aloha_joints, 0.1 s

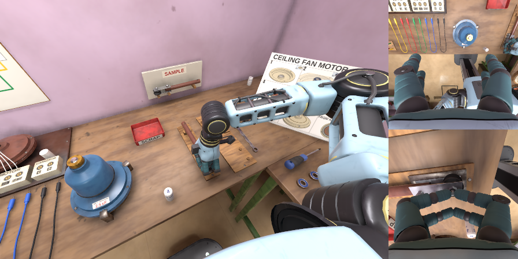R joints 104 62 -114 132 89 -72 -105, 353 -178 41, 0 9 -100, -100 9 1, 3, tips 19 -10 108, 19 9 109, -19 6 107, -19 -6 107. L joints 161 30 -130 70 -38 115 -61, 411 241 460, 0 0 -100, 0 -100 0, 112, tips 19 66 131, 19 -66 131, -19 -66 131, -19 66 131. Torso joints 616. Base. Head -25 47. Camera 124 -34 516, 62 -29 -73, -42 -91 0
[2.803, 0.527, -2.271, 1.213, -0.667, 2.009, -1.060, 1.00, 0.019, 0.066, 0.131, 0.019, -0.066, 0.131, -0.019, -0.066, 0.131, -0.019, 0.066, 0.131, 1.819, 1.077, -1.988, 2.310, 1.552, -1.264, -1.840, 0.03, 0.019, -0.010, 0.108, 0.019, 0.009, 0.109, -0.019, 0.006, 0.107, -0.019, -0.006, 0.107, 0.616, 0.000, 0.000, 0.000, -0.436, 0.820]

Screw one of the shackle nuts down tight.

[2.799, 0.519, -2.270, 1.195, -0.666, 2.018, -1.066, 1.00, 0.019, 0.066, 0.131, 0.019, -0.066, 0.131, -0.019, -0.066, 0.131, -0.019, 0.066, 0.131, 1.826, 1.078, -1.989, 2.307, 1.496, -1.267, -1.105, 0.00, 0.019, -0.005, 0.105, 0.019, 0.000, 0.103, -0.019, 0.000, 0.104, -0.019, 0.000, 0.103, 0.613, 0.000, 0.000, 0.000, -0.436, 0.820]
